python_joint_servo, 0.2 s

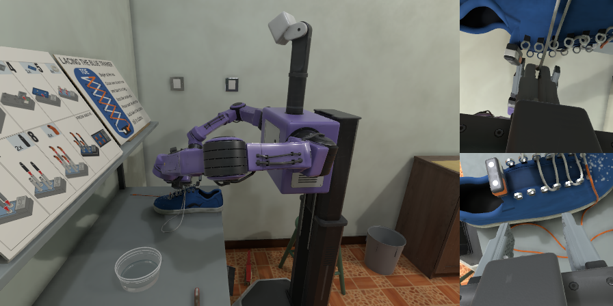R joints 98 73 67 122 -55 -54 -32, 433 -163 111, 9 61 -79, 99 -15 0, 60. L joints 100 29 64 96 -14 -49 119, 450 -55 140, -25 -74 -62, 96 -25 -8, 4. Torso joints 738. Base. Camera 379 862 567, -11 -94 -31, -99 10 2
right.servo_j([1.717, 1.280, 1.171, 2.137, -0.958, -0.935, -0.557])
right.gripper.move(0.060)
left.servo_j([1.753, 0.512, 1.116, 1.674, -0.242, -0.859, 2.082])
left.gripper.move(0.004)
torso.move(0.738)
base.move(0.000, 0.000, 0.000)

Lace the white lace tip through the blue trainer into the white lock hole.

right.servo_j([1.717, 1.278, 1.170, 2.138, -0.961, -0.934, -0.555])
left.servo_j([1.749, 0.449, 1.115, 1.636, -0.239, -0.846, 2.118])
left.gripper.move(0.000)
